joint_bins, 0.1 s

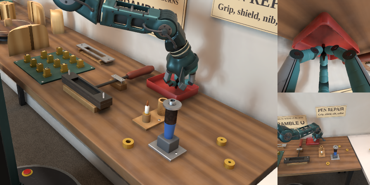R joints -10 26 56 11 -48 -147, 550 177 45, -10 52 -85, -93 25 27, 7, tips 0 -11 152, 10 6 153, -12 7 152. Torso joints 771. Base. Camera 622 -767 507, -18 86 -48, 97 23 5

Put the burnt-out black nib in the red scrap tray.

128 128 128 128 128 128 12 128 126 128 130 128 128 126 128 128 128 128 128 128
